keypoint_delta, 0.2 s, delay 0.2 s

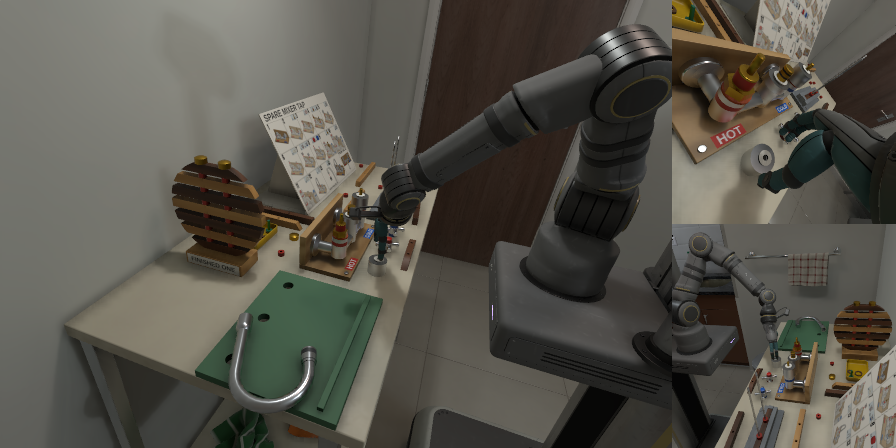R 125 425 670, 1 100 0, 8 0 100, 58, tips 13 4 104, 20 75 105, 6 75 105. Base. Camera 493, 3 49 87, 100 -6 0

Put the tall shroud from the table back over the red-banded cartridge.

R499528501501500508500500491t500505500i499497500m500498500 B500500500
